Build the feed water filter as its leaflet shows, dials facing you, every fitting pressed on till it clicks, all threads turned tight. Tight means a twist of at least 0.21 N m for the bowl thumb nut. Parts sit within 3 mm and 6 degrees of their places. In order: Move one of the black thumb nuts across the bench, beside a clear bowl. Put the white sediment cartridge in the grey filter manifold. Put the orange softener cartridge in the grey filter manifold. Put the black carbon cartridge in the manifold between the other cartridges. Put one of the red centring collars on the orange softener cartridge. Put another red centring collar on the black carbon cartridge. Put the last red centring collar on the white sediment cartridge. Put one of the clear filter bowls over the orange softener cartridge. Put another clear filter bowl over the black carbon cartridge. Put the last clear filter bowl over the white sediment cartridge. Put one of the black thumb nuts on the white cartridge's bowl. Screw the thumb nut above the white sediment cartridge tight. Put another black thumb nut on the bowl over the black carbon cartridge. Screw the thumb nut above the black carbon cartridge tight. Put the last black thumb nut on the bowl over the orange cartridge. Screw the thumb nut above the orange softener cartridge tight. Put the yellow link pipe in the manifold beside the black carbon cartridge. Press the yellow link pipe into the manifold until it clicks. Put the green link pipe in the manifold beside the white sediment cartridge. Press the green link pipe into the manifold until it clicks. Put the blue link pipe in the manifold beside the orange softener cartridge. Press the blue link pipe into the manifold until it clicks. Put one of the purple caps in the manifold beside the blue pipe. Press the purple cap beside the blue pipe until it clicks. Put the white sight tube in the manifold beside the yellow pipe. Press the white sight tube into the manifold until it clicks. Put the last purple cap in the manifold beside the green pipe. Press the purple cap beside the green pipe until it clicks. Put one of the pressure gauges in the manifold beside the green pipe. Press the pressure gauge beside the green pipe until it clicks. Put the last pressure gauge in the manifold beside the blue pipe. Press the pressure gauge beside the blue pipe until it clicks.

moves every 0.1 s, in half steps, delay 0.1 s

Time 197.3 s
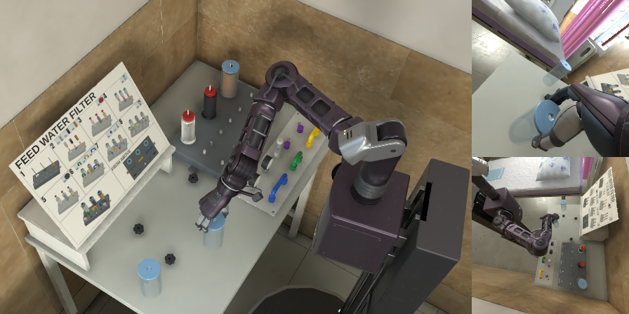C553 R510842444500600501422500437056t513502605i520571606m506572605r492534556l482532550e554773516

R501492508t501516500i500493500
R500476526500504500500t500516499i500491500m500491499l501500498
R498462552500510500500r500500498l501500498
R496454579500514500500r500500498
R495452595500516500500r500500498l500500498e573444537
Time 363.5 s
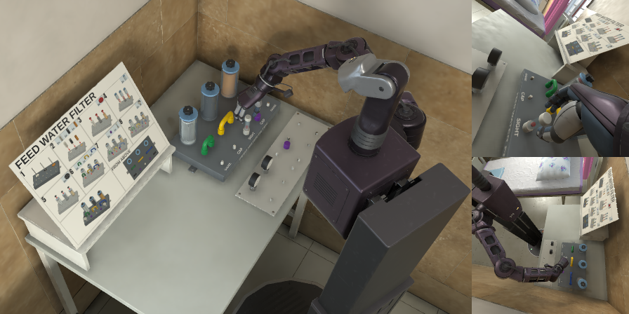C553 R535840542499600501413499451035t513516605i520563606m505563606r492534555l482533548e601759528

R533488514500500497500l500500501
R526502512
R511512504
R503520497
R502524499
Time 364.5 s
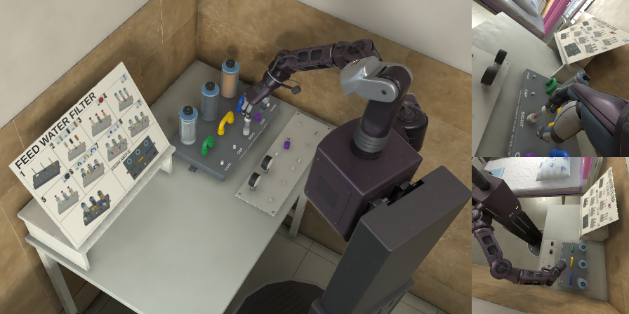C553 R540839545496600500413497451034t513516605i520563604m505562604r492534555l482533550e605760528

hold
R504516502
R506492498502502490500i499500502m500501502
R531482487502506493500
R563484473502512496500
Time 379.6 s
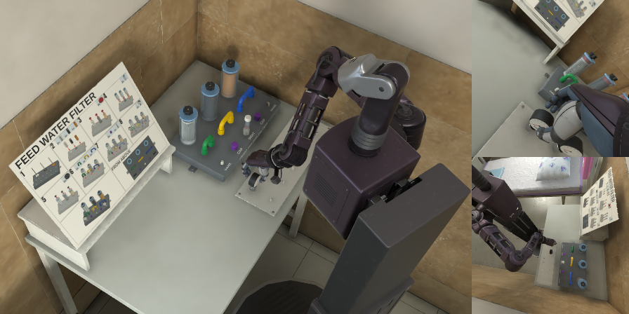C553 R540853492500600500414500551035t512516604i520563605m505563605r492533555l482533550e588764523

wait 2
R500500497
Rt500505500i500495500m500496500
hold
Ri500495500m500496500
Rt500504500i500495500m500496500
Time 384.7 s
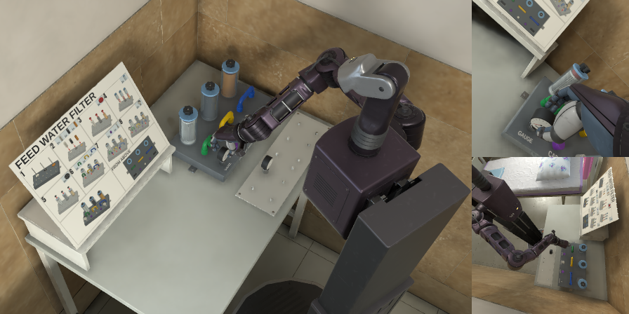C553 R516846510497600500417498555035t512515605i520563605m505563605r492534551l481534545e587765523

Rr500500502
Rl500500501
Rl500500501
R500486497r500500502
R502466496l501500501
R512460490500498497500r500500502
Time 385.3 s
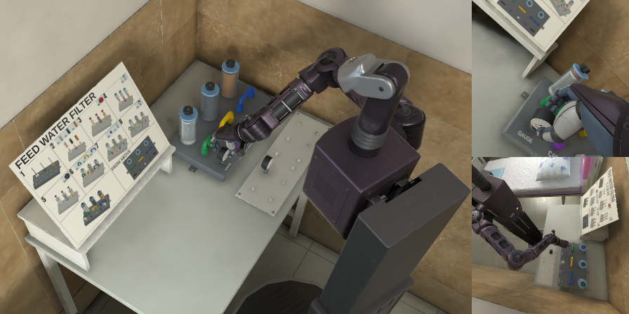C553 R516845510497600500417498555035t512515605i520563605m505563605r491534553l481534549e587764523

R529476478500492494500
R532494479502490493500
R520508486l500499501e504498502
R506516495e499506498
R502524496e499516496
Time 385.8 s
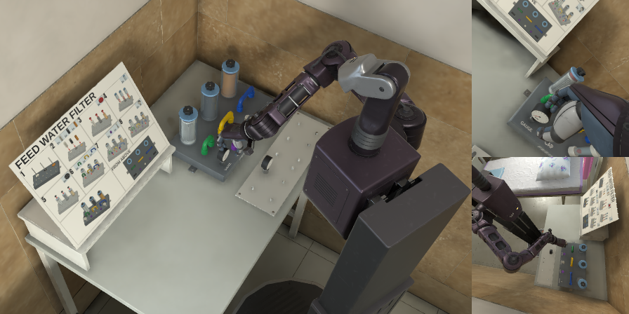C553 R521840507500600501414500551035t512515605i520563605m505563605r492534555l482533550e590760525

R505530493e500522494
R509542492e502528493
R510546494m501501501e499526493
Ri500500502e499524493
R494502502499500498500i500501502m501502502
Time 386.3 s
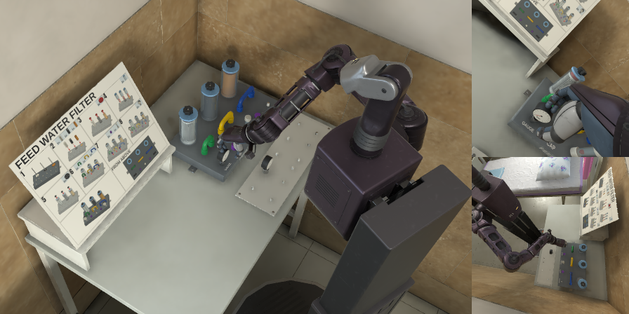C553 R521842506496600503414495551035t512515605i520563604m505562604r492534555l482533550e591763524

Rm501502503
Rm501502502
Rm500502501
hold
Rm500503501
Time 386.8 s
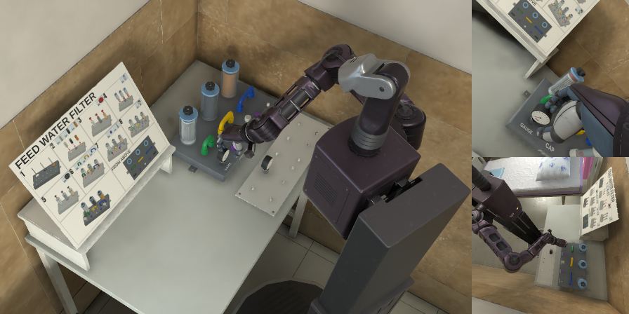C553 R520842507496600503414495551035t512515605i520563606m505562605r492534555l482533550e591763524

R499504498
R500500500i501501500
Rm501503501
R504494499m501502501
R513480497i500499500
R531476497m499500500e523478512
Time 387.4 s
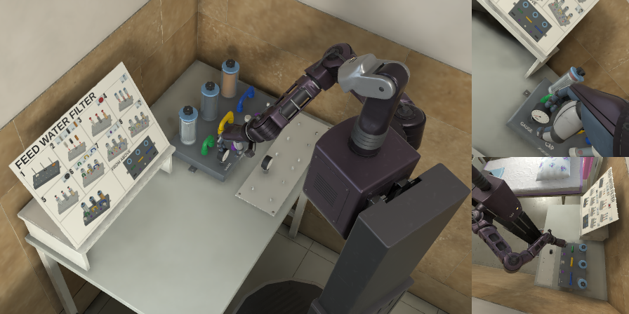C553 R521841507497600502414497551036t512515605i521564606m506565606r492534555l482533550e591762525

R557490502499500498500m499498500
R569504505m499498499
R562510503497500497500
R541510499
R519506497
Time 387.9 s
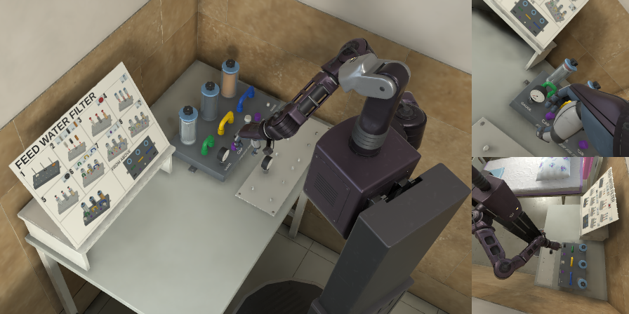C553 R535840508498600501414498551035t512515605i520563606m505563605r492534555l482533550e602760528

hold
hold
hold
hold
R499500498e516518497
Re535544492
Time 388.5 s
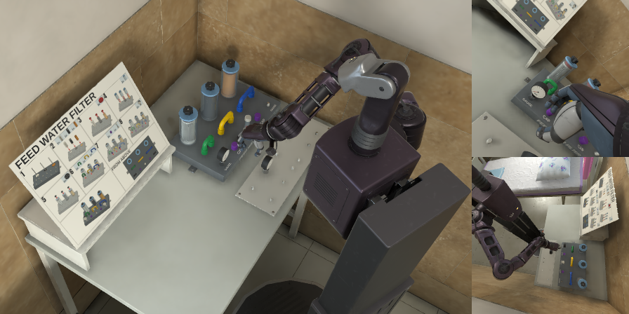C553 R536840508499600501414499551035t512515605i520563606m505563605r492534555l482533550e604760528

Re547558487
Re547564481
Re543564477
Re539562472
Re537564466
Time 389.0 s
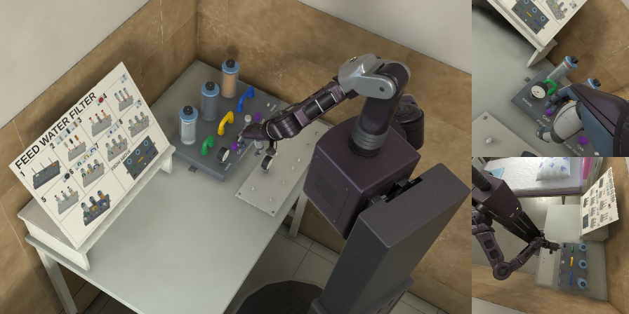C553 R536840508499600501414499551035t512515605i520563606m505563605r492534555l482533550e614774524

Re533564462
Re528562458
Re524560457
R499500498e516544466
hold
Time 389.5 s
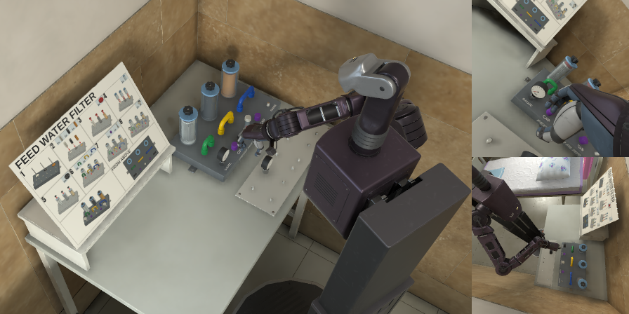C553 R536840508499600500414499551035t512515605i520563606m505563605r492534555l482533550e622791513

hold
hold
R516500500
R535502502
R557504502
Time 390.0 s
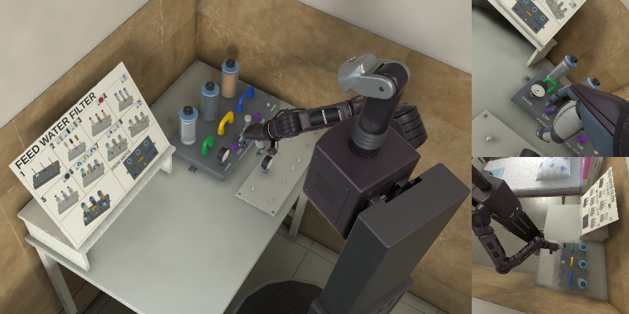C553 R538840508499600501414499551035t512515605i520563606m505563605r492534555l482533550e623792513

R565508503500500497500
R552514503
R534520500499500498500
R514514498
R504506499
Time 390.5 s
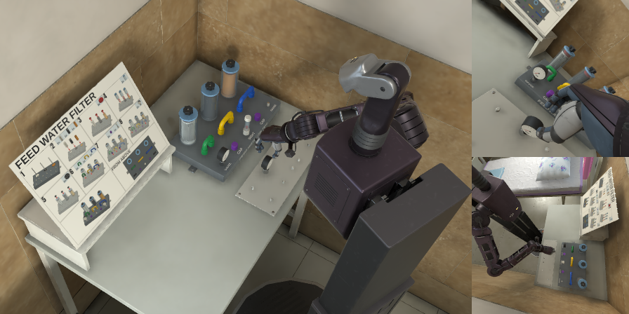C553 R550844509500600500414500551035t512515605i520563606m505563605r492534555l482533550e636789512

hold
hold
R500520500
R500538500500502500500
R499546498
R499540498
